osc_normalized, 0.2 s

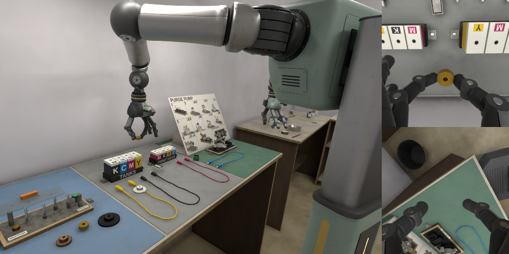R 462 -312 147, 1 0 -100, -98 18 -1, 50, tips 0 -35 145, 23 103 129, 0 33 147, -23 101 131. L 534 406 125, 1 1 -100, -26 97 0, 20, tips 0 20 144, 23 -77 145, 0 -18 146, -23 -79 144. Base. Camera -362 702 427, 82 -51 -26, -51 -86 7

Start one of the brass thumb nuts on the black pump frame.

[0.000, 0.000, 0.000, 0.000, 0.000, 0.000, 0.21, 0.000, 0.000, 0.000, 0.000, 0.000, 0.000, 0.000, 0.000, 0.000, 0.000, 0.000, 0.000, -0.202, -0.256, -0.002, -0.010, -0.011, 0.155, 0.92, 0.000, 0.000, 0.000, 0.000, 0.000, 0.000, 0.000, 0.000, 0.000, 0.000, 0.000, 0.000, 0.000, 0.000, 0.000]
